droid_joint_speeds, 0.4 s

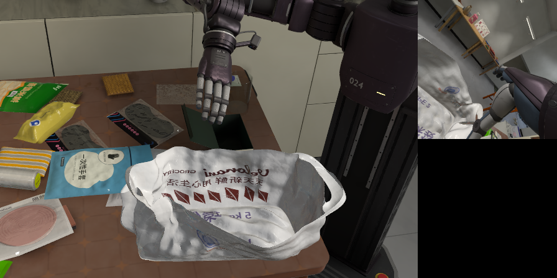R joints 101 67 -81 121 78 -56 14, 500 -170 1116, 34 0 -94, 70 67 25, 81, tips 13 -30 90, 18 109 91, 3 110 92, -11 109 89, -25 102 74. Torso joints 650. Base. Camera 1134 292 1720, -61 -45 -65, -63 78 6

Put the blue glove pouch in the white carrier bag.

[-0.15, 0.23, -0.02, -0.25, 0.28, 0.10, -0.69, 0.00, 0.000, 0.004, 0.004, 0.000, -0.003, 0.004, 0.000, -0.006, 0.005, 0.000, 0.002, 0.000, 0.000, 0.000, 0.000, 0.000, 0.000, 0.000, 0.000]
